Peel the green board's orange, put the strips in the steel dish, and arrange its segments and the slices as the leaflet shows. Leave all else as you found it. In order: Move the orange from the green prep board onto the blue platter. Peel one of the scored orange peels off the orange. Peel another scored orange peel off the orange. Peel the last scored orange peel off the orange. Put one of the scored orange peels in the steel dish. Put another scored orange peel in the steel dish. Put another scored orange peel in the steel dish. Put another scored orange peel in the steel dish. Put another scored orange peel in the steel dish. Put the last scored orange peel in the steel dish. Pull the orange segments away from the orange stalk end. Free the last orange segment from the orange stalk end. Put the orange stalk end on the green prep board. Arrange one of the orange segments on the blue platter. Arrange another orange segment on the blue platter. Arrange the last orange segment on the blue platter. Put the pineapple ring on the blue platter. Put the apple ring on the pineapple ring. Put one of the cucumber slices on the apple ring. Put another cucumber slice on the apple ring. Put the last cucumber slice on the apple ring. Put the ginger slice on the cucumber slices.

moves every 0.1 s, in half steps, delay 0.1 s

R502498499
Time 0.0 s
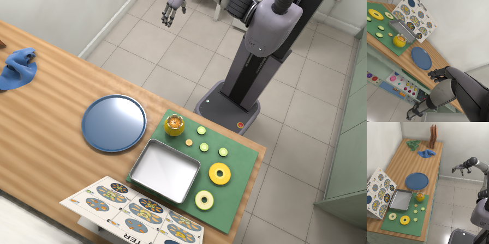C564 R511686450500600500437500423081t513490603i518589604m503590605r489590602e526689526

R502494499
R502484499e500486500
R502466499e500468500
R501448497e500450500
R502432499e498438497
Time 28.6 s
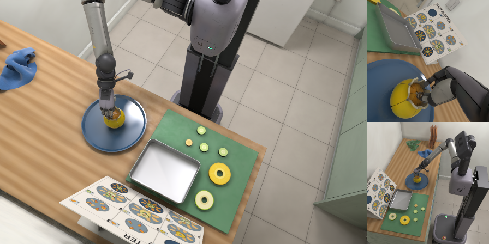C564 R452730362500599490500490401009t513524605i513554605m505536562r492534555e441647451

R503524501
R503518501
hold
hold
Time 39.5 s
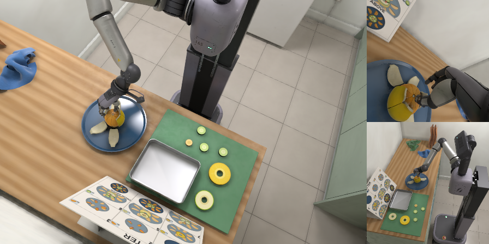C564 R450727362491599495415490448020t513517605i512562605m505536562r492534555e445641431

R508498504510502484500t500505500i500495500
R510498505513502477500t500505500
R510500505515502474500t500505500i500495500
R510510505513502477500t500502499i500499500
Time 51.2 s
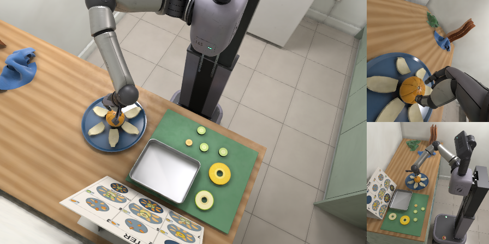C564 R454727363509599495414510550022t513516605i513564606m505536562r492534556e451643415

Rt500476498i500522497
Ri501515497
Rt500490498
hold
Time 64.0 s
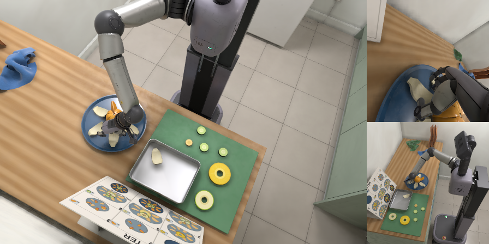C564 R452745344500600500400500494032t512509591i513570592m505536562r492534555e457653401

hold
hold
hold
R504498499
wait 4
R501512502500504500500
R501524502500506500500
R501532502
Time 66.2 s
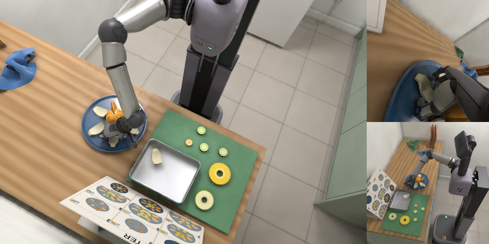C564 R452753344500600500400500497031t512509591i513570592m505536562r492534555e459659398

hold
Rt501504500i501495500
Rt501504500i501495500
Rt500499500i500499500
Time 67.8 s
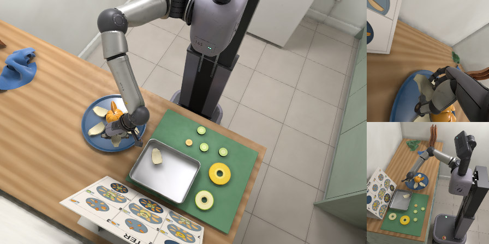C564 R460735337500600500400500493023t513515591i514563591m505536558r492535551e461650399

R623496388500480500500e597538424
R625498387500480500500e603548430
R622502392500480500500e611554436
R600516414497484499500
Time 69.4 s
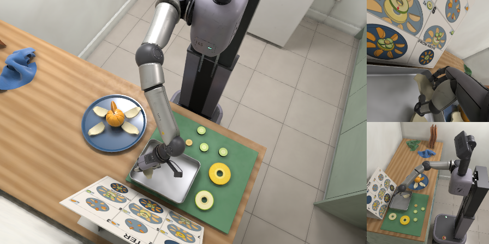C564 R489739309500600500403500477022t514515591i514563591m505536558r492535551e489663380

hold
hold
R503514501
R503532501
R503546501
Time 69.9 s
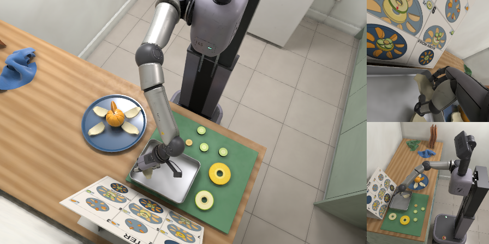C564 R489740309500600500403500477022t514515591i514563591m505536558r492535551e489664380

R503550501
R501548502
R501544502
R503532501
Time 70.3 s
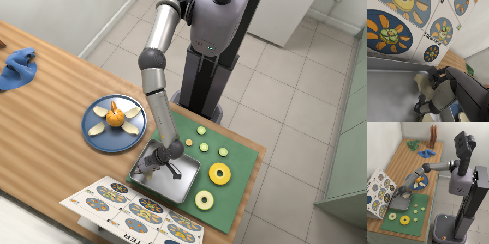C564 R489747309500600500403500477022t514515591i514563591m505536558r492535551e492669380

R501518502
hold
R501500502
hold
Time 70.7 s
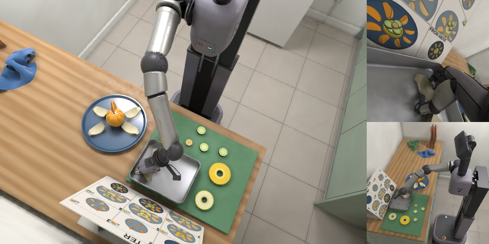C564 R489751309500600500403500477022t514515591i514563591m505536558r492535551e493672380

hold
Rt500502500i500498500
Rt500499500i500499500
Rt500498500i500501500
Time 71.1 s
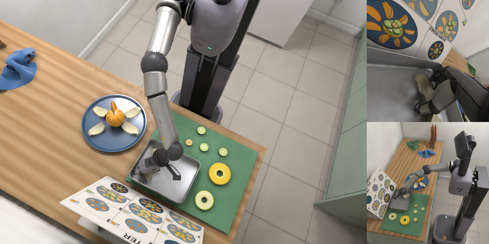C564 R489751309500600500403500477022t514515591i513563592m505536558r492535551e493672380

Rt499497500i500503500
Rt500496500i500504499
Rt499496501i499506500m500500501r500500501
Rt499498500i499504500m500500503r500499503
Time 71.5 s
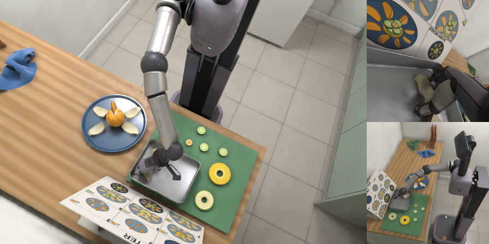C564 R489751309500600500403500477027t513512591i513566592m505536558r492535551e493672380

Rm500500504r500499504
hold
Rm500500502r500500502
R501486502
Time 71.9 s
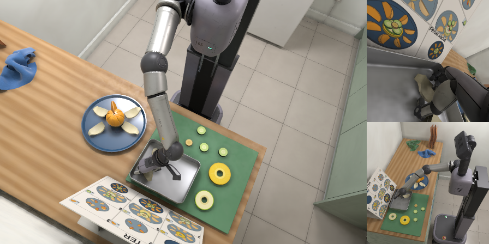C564 R489751309500600500403500477031t512510591i513570592m505536561r492534554e493672380

R501464502
R501440502e478458503
R501420504500498500500
R490420522501488502500
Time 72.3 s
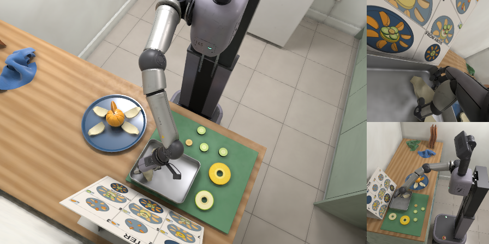C564 R489746309500600500403500477031t512510591i513570592m505536562r492534555e492669380

R476436554501472502500
R461458591501454502500e385404559
R448478623500440500500e365406587
R440488644501428497500e359416610
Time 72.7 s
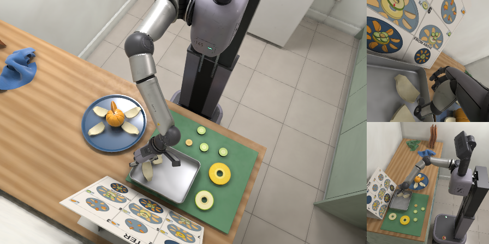C564 R485737317498600500407498462031t512510591i513570592m505536562r492534555e481656384

R438496656501422497500e366428629
R441500659504420499500e375446643
R447512652504424499500e392470643
R457526637504432499500e409492633
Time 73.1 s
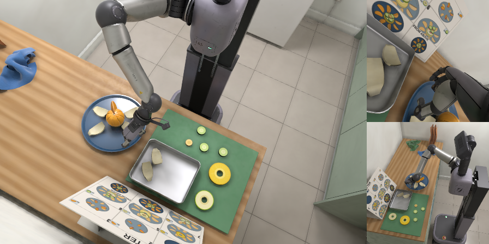C564 R474736340499600499430499429031t512510591i513570592m505536562r492534555e460644401

R471544598501452497500e439518590
R486554559501472497500
R496544527
hold
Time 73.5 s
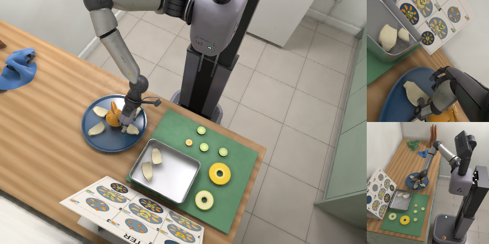C564 R469742355500600500450500413031t512510591i513570592m505536562r492534555e448645418

R501510502500498500500
hold
hold
hold
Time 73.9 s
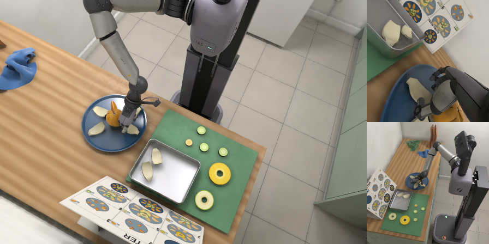C564 R469744355500600500451500413031t512510591i513570592m505536562r492534555e448647418

R502514499
R503526501500502500500
R503534501
R502532499
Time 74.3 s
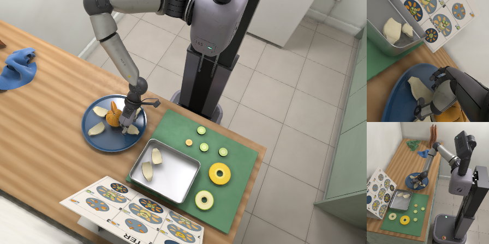C564 R469747355500600500451500413031t512510591i513570592m505536562r492534555e448648417

R502532499
R502528499
R503520501
hold
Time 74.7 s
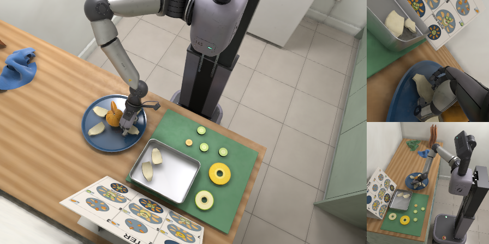C564 R469752355500600500450500413031t512510591i513570592m505536562r492534555e448652416

R503504501
hold
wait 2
Rt501503500i501496500
Rt501504500i501495500
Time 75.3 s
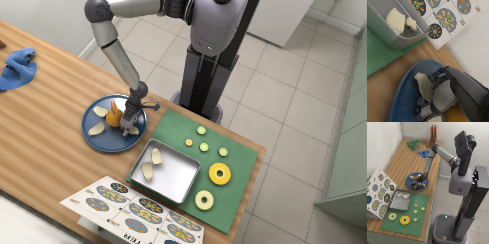C564 R469753355500600500450500413031t512510591i513570592m505536562r492534555e447654415

hold
Rt500505500i500495500
Ri500495500
Rt500500499i500499499
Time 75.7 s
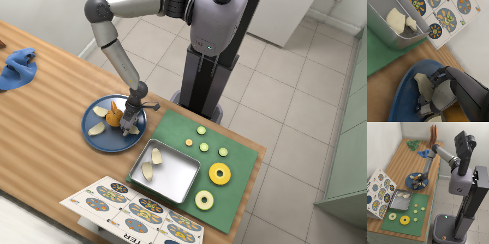C564 R469753355500600500450500413025t513513591i513565592m505536562r492534555e447654415

Rt500502499i500496499m500500499r500500499
Rm500500498r500500498
R502494499t500504499m500500497
R502474499i501496499r500500498
R502452499t501504499m500500498r500500498
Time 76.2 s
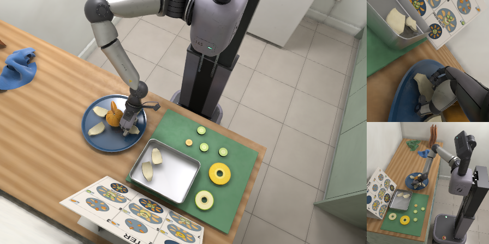C564 R469753355500600500450500413023t513514590i513563591m505536560r492534553e447653415

R503428497m500500498
R509418495i500495499
R527414479
R547420459
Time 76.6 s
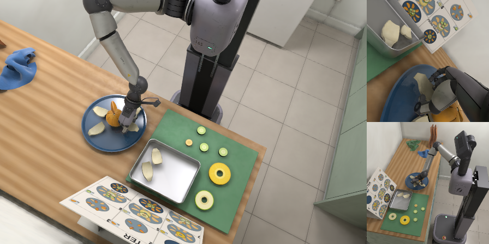C564 R469743355500600500450500413022t514515590i513563591m505536558r492534552e447647418

R575440433
R596464413
R610484398
R618494393
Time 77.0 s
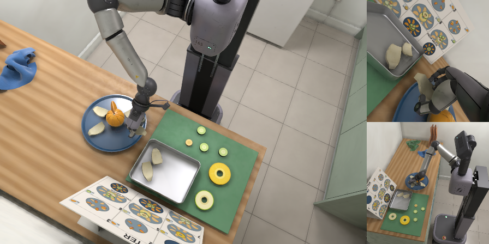C564 R480734345500600500450500413022t514515590i513563592m505536557r492534552e453640412

R622498392
R624498391
R624498391
R624498391
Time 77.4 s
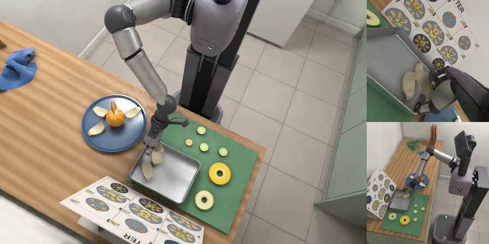C564 R497734328500600500450500413022t514515590i513563592m505536557r492534552e468642395

R623500394
R617504400e610558438
R592522421e589562456
R563536448e563564468
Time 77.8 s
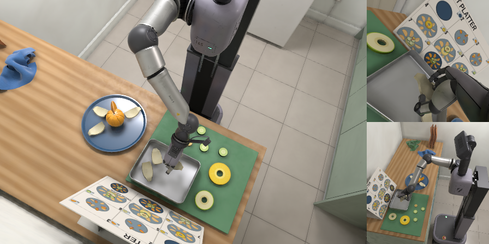C564 R516734312500600500450500413022t514515590i513563592m505536557r492534552e485649384

R533536472e539544483
Re520524491
hold
Rt499504500r500501499
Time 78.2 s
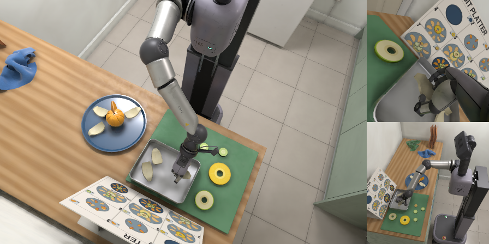C564 R522739307500600500450500413022t514515590i513563592m505536557r492534552e493657380

hold
hold
R501516502
R501532502
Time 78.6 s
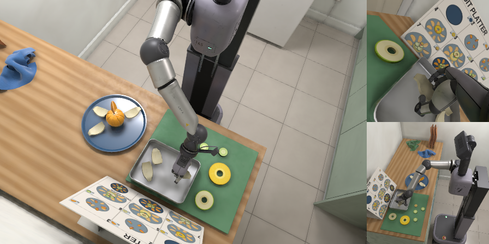C564 R522739307500600500450500413022t513515591i514563592m505536557r492535551e493657380

R501546502
R501550502
R501548502
R501544502
